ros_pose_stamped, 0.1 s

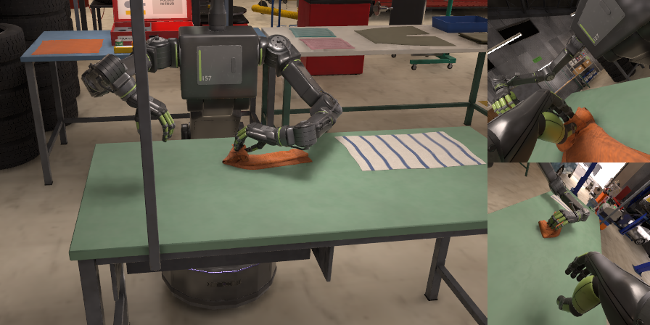R 559 -225 956, 1 0 -100, 3 100 0, 44, tips 15 17 124, 21 76 125, 4 76 125, -13 77 122, -27 79 109. L 430 48 847, -31 -54 -78, 40 67 -62, 6, tips 15 -38 124, 21 -59 126, 4 -59 125, -13 -59 122, -30 -63 110. Base. Camera 1961 -155 1529, -90 12 -43, 13 99 1
right_pose: {position: {x: 0.5591, y: -0.2251, z: 0.9557}, orientation: {x: 0.017, y: 1.000, z: 0.000, w: 0.003}}
right_gripper: {position: 0.0443}
right_thumb: {thumb_x: 0.0148, thumb_y: 0.0171, thumb_z: 0.1240}
right_index: {index_x: 0.0209, index_y: 0.0763, index_z: 0.1253}
right_middle: {middle_x: 0.0041, middle_y: 0.0764, middle_z: 0.1249}
right_ring: {ring_x: -0.0127, ring_y: 0.0766, ring_z: 0.1220}
right_little: {little_x: -0.0274, little_y: 0.0786, little_z: 0.1092}
left_pose: {position: {x: 0.4300, y: 0.0482, z: 0.8466}, orientation: {x: -0.249, y: -0.911, z: 0.319, w: 0.082}}
left_gripper: {position: 0.0062}
left_thumb: {thumb_x: 0.0155, thumb_y: -0.0376, thumb_z: 0.1237}
left_index: {index_x: 0.0214, index_y: -0.0585, index_z: 0.1265}
left_middle: {middle_x: 0.0041, middle_y: -0.0591, middle_z: 0.1248}
left_ring: {ring_x: -0.0129, ring_y: -0.0586, ring_z: 0.1220}
left_little: {little_x: -0.0296, little_y: -0.0626, little_z: 0.1103}
base: {forward: 0.0000, left: 0.0000, turn_left: 0.000}

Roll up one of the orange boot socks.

right_pose: {position: {x: 0.5592, y: -0.2250, z: 0.9556}, orientation: {x: 0.017, y: 1.000, z: 0.000, w: 0.003}}
right_gripper: {position: 0.0445}
right_thumb: {thumb_x: 0.0148, thumb_y: 0.0165, thumb_z: 0.1243}
right_index: {index_x: 0.0209, index_y: 0.0761, index_z: 0.1253}
right_middle: {middle_x: 0.0041, middle_y: 0.0771, middle_z: 0.1248}
right_ring: {ring_x: -0.0126, ring_y: 0.0768, ring_z: 0.1221}
right_little: {little_x: -0.0271, little_y: 0.0791, little_z: 0.1096}
left_pose: {position: {x: 0.4318, y: 0.0522, z: 0.8499}, orientation: {x: -0.249, y: -0.911, z: 0.319, w: 0.082}}
left_gripper: {position: 0.0398}
left_thumb: {thumb_x: 0.0153, thumb_y: -0.0190, thumb_z: 0.1241}
left_index: {index_x: 0.0208, index_y: -0.0737, index_z: 0.1252}
left_middle: {middle_x: 0.0041, middle_y: -0.0730, middle_z: 0.1246}
left_ring: {ring_x: -0.0119, ring_y: -0.0705, ring_z: 0.1219}
left_little: {little_x: -0.0283, little_y: -0.0727, little_z: 0.1093}
base: {forward: 0.0000, left: 0.0002, turn_left: 0.000}
